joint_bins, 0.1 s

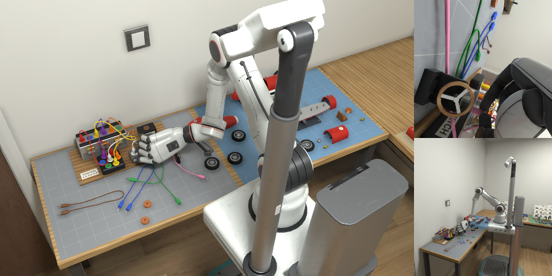R joints 4 48 124 -45 -82 -45, 608 189 60, 86 37 -37, -39 92 0, 0, tips 19 55 155, 26 78 157, 9 64 89, -14 60 79, -31 59 72. Torso joints 579. Base. Camera -462 567 1269, 58 -36 -73, -54 -84 -1

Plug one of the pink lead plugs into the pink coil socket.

128 128 128 128 128 128 0 128 128 128 128 128 128 128 128 128 128 128 128 128 128 128 128 128 128 128
